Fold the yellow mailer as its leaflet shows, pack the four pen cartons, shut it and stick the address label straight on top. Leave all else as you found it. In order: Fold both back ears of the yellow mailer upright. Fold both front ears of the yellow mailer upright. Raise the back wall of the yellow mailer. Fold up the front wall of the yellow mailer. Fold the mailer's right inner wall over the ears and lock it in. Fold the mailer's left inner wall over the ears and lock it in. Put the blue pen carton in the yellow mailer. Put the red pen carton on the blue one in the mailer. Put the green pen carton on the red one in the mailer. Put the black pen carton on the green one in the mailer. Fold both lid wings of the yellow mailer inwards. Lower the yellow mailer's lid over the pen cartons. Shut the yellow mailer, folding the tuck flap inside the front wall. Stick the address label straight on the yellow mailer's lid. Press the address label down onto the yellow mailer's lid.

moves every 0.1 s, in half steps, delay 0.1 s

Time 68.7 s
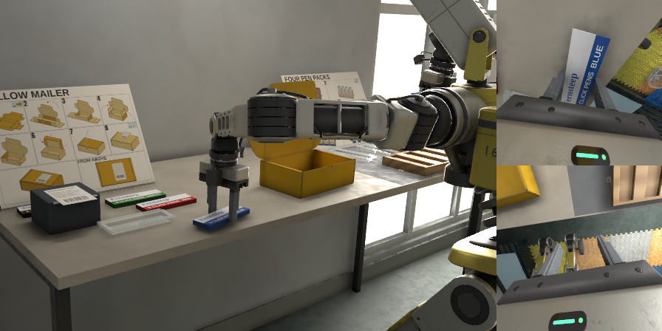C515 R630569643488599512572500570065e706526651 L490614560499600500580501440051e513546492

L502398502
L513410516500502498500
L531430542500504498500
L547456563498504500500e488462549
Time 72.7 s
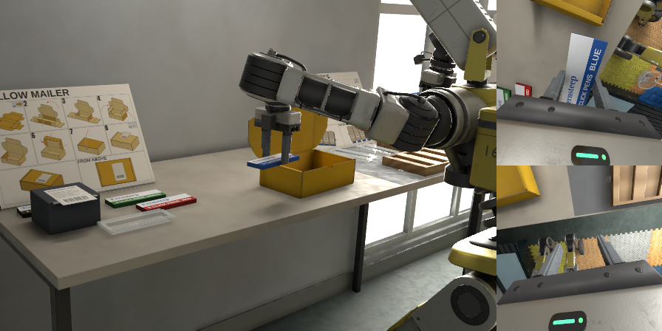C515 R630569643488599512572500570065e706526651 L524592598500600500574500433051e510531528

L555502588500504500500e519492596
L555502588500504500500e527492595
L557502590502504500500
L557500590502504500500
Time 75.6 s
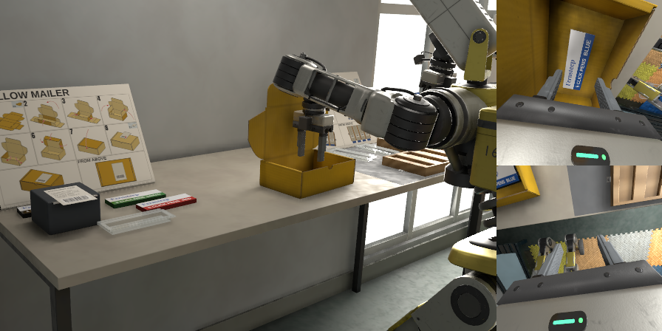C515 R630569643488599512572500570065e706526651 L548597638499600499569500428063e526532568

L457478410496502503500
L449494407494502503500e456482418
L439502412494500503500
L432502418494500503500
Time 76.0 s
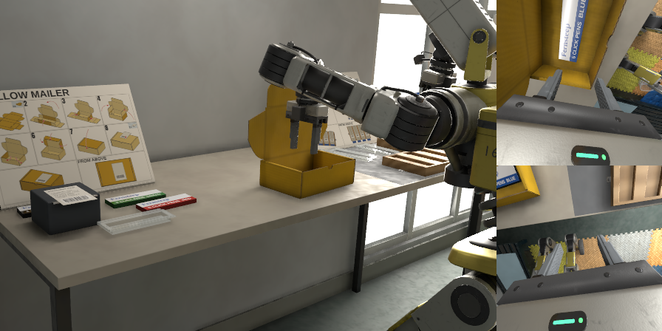C515 R630569643488599512572500570065e706527651 L538592618496600497569500427063e517528550

L425502421495500505500
L421502426495502505500
L415502435
L408506446496500503500e489506441
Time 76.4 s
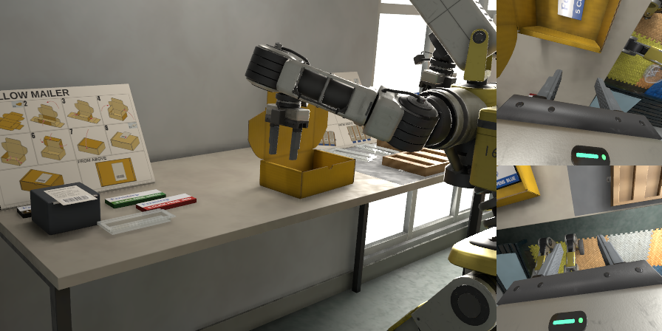C515 R630569643488599512572500570065e706527651 L522592602494600494568500427063e511530532

L401508461495500505500e494506461
L399508474495500505500
L395512478495500505500
L394512481497502505500
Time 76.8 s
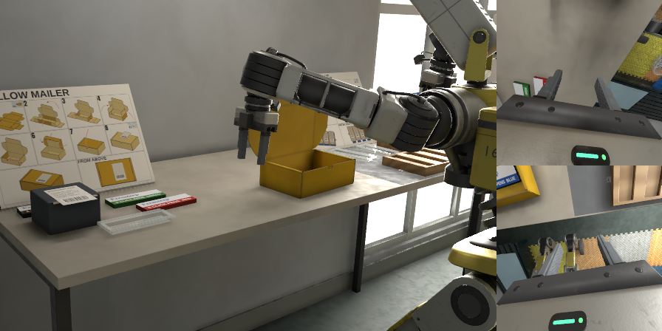C515 R630569643488599512572500570065e706527651 L500594594491599491568499427063e510533527

L394512481497502505500
L396512480497500505500
L396510482497500507500
L396510484497502507500
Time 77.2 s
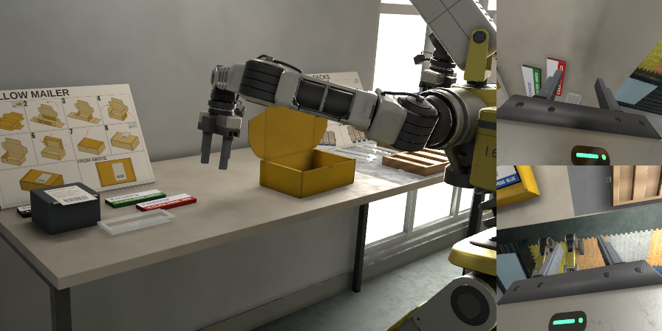C515 R630569643488599512572500570065e706527651 L476597589488599488568499426063e509537529

L394510483497502505500
L400510484497500505500
L440506491
L480502501
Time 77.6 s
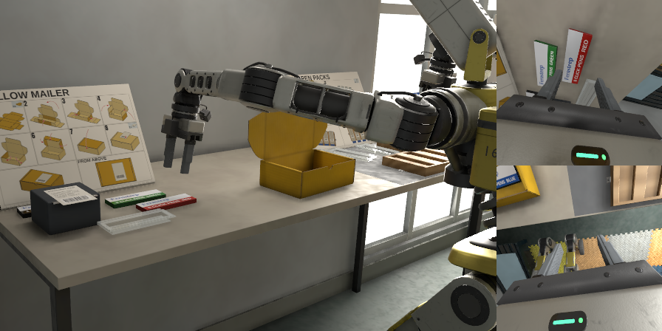C515 R630569643488599512572500570065e706527651 L455599585486598486567499426063e510541538

hold
hold
hold
hold
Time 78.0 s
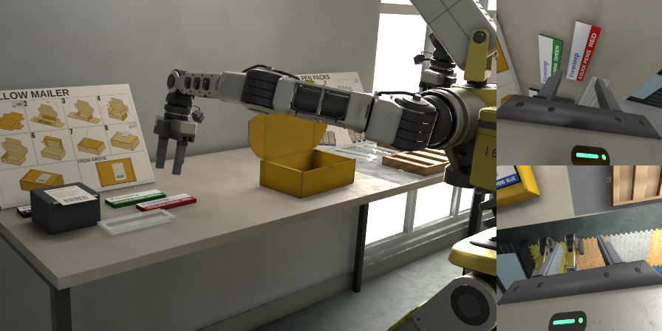C515 R630569643488599512572500570065e706526651 L454599585485598486567500426063e510541539

L500524500500500502503
L500550498
L500562498
L500562498
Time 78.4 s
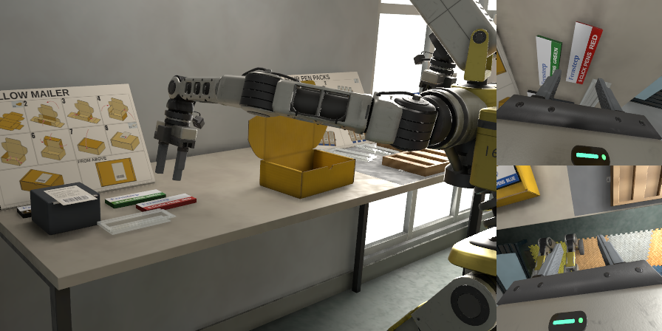C515 R630569643488599512572500570065e706527651 L454606585484598486567500426066e509545538

L500566500
L500566500
L500540500
L500512500
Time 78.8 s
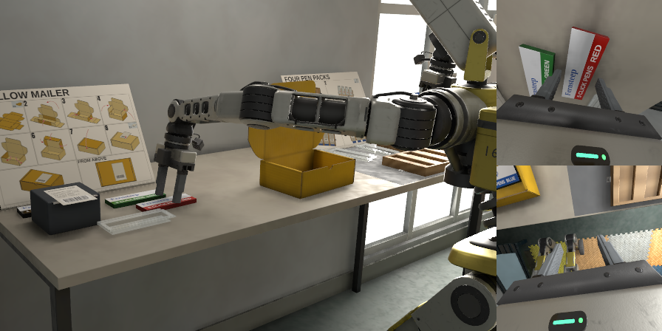C515 R630569643488599512572500570065e706527651 L454620585485598486567500426066e509551540

hold
L502500500500502500475
L500500500
hold
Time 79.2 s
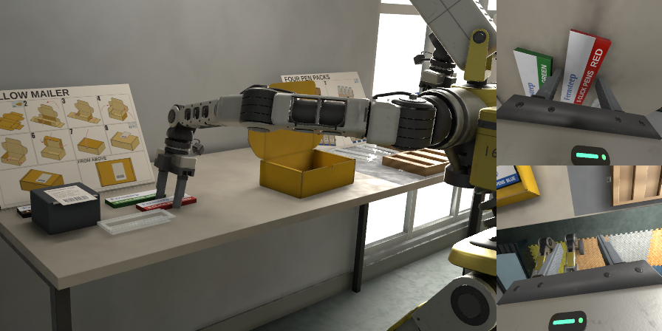C515 R630569643488599512572500570065e706527651 L454620585484598486566500425051e509551539

hold
L500492500e501488504
L500452500
L502410502
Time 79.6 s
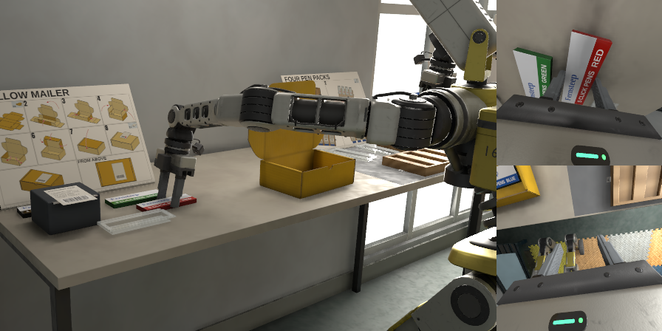C515 R630569643488599512572500570065e706526651 L454618585484598486566500425051e509548539

L506392499
L514398502498498500500
L544422507
L575448514
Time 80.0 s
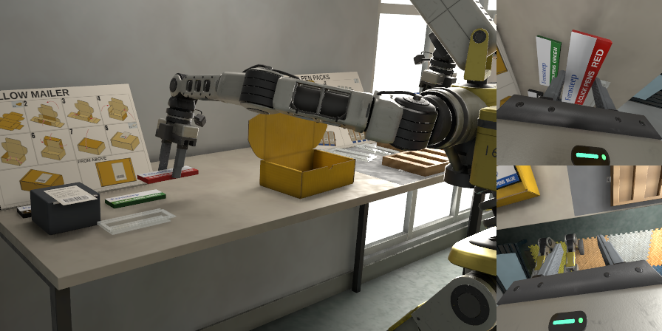C515 R630569643488599512572500570065e706526651 L457596585484598486567500426051e510537535

L594476517
L604494520
L608504519
L608504519502498498500e503486491
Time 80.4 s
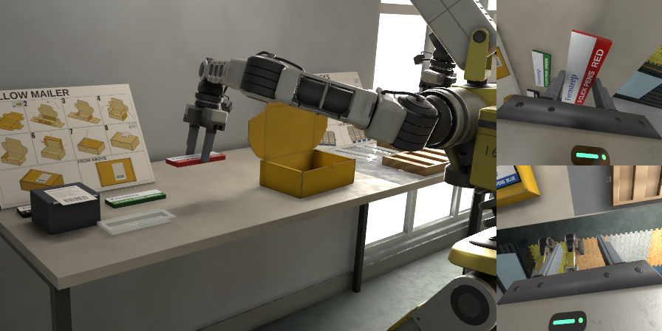C515 R630569643488599512572500570065e706526651 L478592589483598486567501426051e510533528

L608504519e504484501
L609504521
L609504523
L607504525500498498500
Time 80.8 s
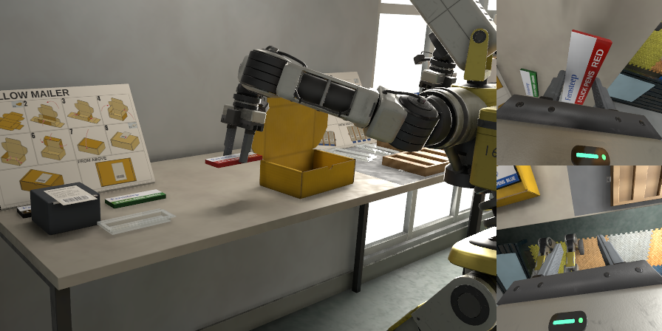C515 R630569643488599512572500570065e706526651 L501592593484598486568501426051e511530530

L603502536
L597502547e521482566
L587502561
L580500572500500500500
